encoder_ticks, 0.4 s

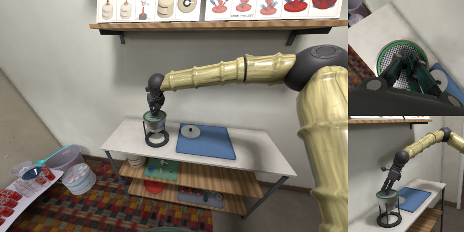R joints 120 11 74 101 94 57 56, 706 248 224, 38 30 -87, 59 -80 -1, 12. Torso joints 487. Camera 137 16 596, 81 16 -56, 19 -98 0
3409,2169,2893,3194,3113,2700,2687,12,487

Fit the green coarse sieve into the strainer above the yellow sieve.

3398,2164,2879,3201,3092,2686,2703,0,487
